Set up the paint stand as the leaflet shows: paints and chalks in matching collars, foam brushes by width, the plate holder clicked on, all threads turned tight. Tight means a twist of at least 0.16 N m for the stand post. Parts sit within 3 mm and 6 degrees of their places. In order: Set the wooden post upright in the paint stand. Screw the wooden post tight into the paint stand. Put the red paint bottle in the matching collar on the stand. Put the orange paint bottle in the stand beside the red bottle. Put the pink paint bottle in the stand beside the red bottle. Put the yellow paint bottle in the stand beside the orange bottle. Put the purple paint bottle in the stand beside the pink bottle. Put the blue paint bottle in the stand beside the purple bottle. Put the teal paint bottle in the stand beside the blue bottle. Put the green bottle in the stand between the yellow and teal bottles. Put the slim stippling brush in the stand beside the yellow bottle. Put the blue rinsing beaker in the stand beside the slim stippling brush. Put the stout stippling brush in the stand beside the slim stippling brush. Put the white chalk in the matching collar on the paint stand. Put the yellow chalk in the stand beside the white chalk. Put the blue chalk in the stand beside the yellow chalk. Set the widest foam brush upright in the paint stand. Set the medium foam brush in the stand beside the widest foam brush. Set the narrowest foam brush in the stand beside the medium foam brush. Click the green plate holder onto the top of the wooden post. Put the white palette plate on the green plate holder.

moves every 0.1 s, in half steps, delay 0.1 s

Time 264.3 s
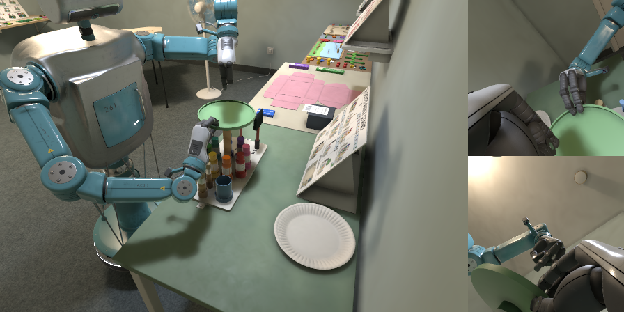C538 R483610426541515590507401513000t516539623i521555625m504554624e396612372 L492587448500600500491500600000t522456580i517454624m506457575e485579528

R500514500 L499572499
R500508500 L500568500497502500500
L500554500
R500500500500500500500 L500538500500500500500
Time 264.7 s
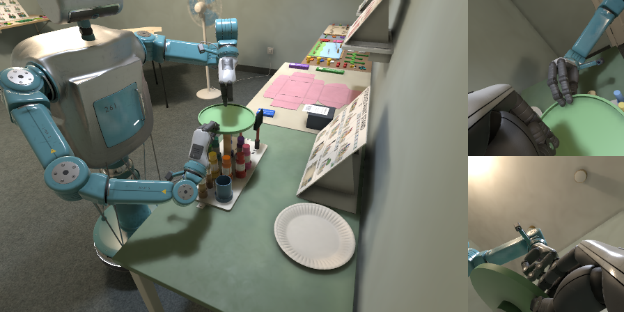C538 R483613426541515590507401513000t516539623i521555625m504554624e397613374 L492602448500600499492501600000t522456580i517454624m506457575e484590533

L500524500
L500512500
hold
hold
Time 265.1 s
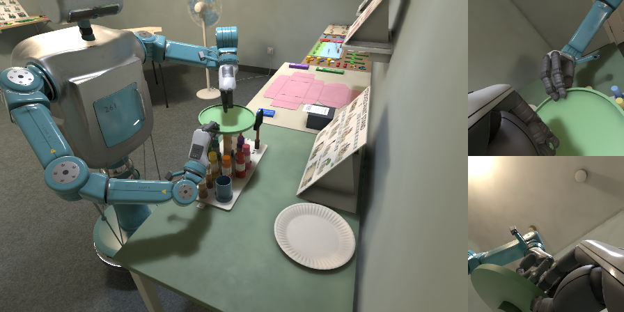C538 R483613426541515590508401513000t516539623i521555625m504554624e397613374 L492605448500600500491500600000t522456580i517454624m506457575e484592534

hold
R497502503500500497500 L500504500
R494504506498500496500 L500510500
R497506506498500496500 L500516500
R500506500 L500518500
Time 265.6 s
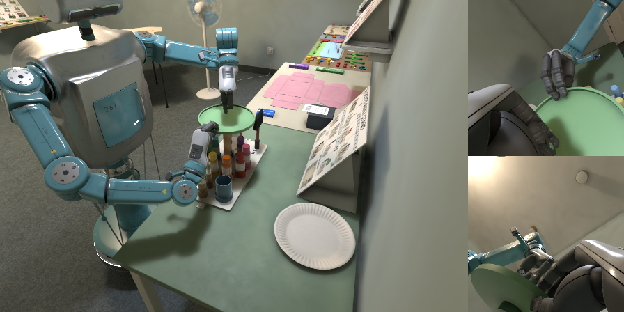C538 R482614427541515590506401514000t516539623i521555625m504554624e397614374 L493607448500600500491500600000t522456580i517454624m506457575e483593534

R500504500 L500514500
R496504502
R499502501 L500502500
hold
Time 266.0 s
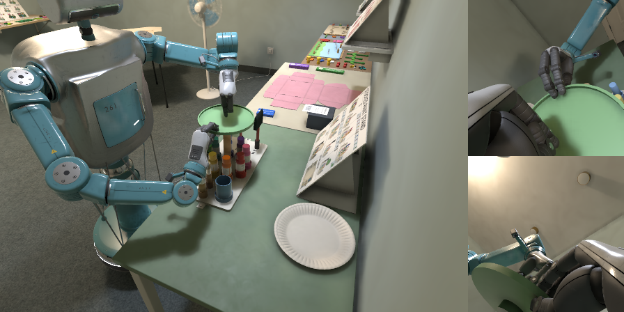C538 R482615427542515590505401514000t516539623i521555625m504554624e397614374 L493609448500600500491500600000t522456580i517454624m506457575e483594535

L500500500
hold
hold
hold
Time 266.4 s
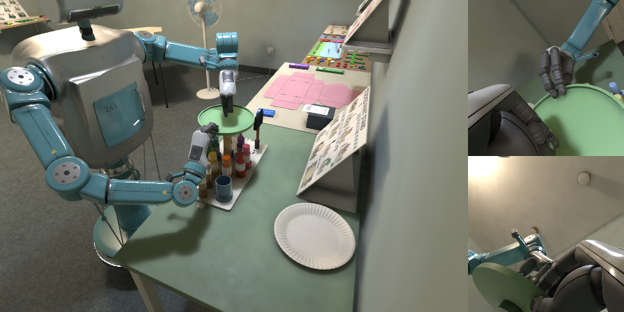C538 R482615427542515590505401514000t516539623i521554625m504554624e397614374 L493609448500600500491500600000t522456580i517454624m506457575e483594535

R500498500499500499500 L500506500
R500496500496500499500t501516494i499488495 L500512500
L500514500
R500500500 L500512500
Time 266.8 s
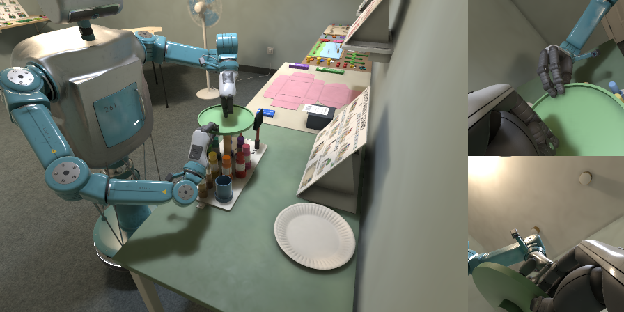C538 R482614427542517589505401516000t516539623i521554625m504554624e397613373 L493611448500600500491500600000t522456580i517454624m506457575e483595535

R500504500 L500512500
R500508500 L500516500
R500510500 L499518501
R500510500 L500520503
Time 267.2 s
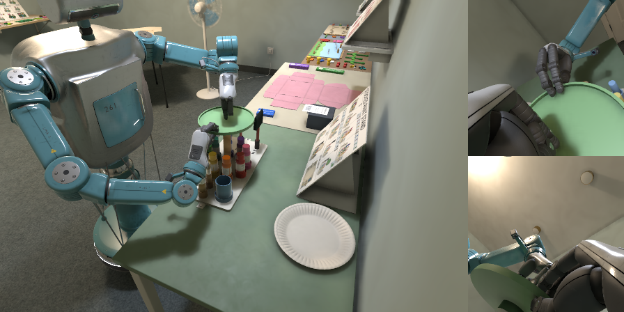C538 R482615427542517589505401516000t515539623i521554624m504554624e397614374 L493612447500600499491501600000t522456580i518455624m506457575e483596535

R500508500 L500520503
R500506500 L500524503
L500526503i499496501
L500526503
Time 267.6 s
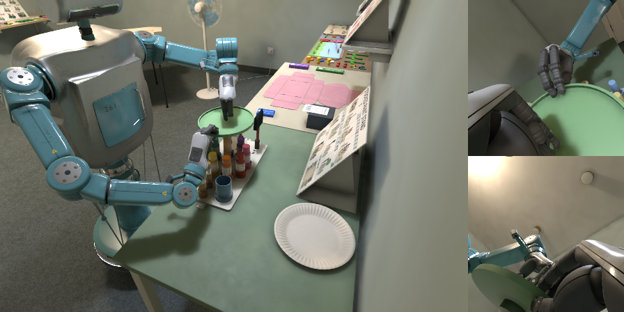C538 R482617427542517589505401516000t515539623i521554624m504554624e397615375 L492613447500600498491502600000t522456580i518455623m506457575e482597536

L500522503
hold
R501500499
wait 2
L500508503i499495502
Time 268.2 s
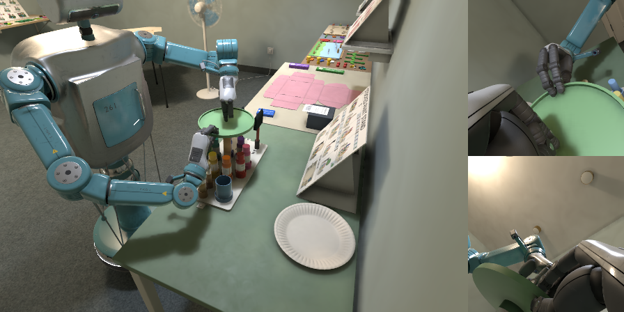C538 R482617427542517589505401516000t516539623i521554625m504554624e397615375 L493614447500600498491502600000t521457581i518455623m506457575e482597536

L500498503i499494502
L499490501i499492502
R500498500 L499484501i499493502
R500496500 L499484499i500498501
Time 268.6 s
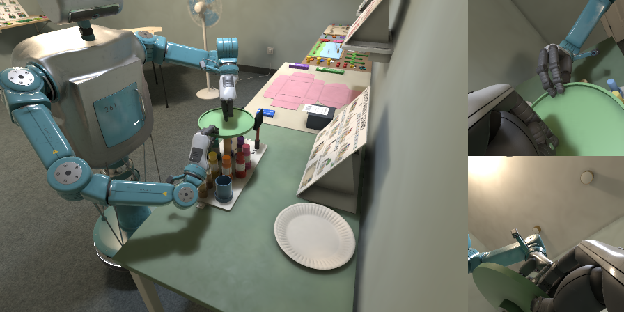C538 R482617427542517589505401516000t516539623i521554625m504554624e397615375 L492612448500600500491500600000t522456580i517451625m506457575e483596535

R500496500 L500490500i500501500
L500496500
hold
hold
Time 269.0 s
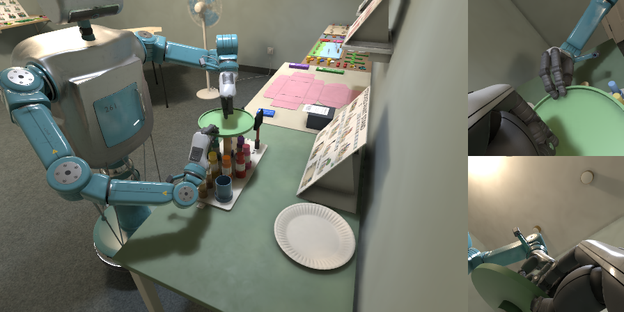C538 R482617427542517589505401516000t516539623i521554625m504554624e397614374 L492611448500600500491500600000t522456580i517452625m506457575e483595535

Rt501508498i500494498m500497499 L500510500
R500502500t500501500i500499500m500499500 L500518500e499504507
Rt500499500i500501500m500501500e503494497 L500522500e497504509
R500504500t500499500i500501500m500502500 L500518500
Rt500498500i500502500m500503500 L500514500
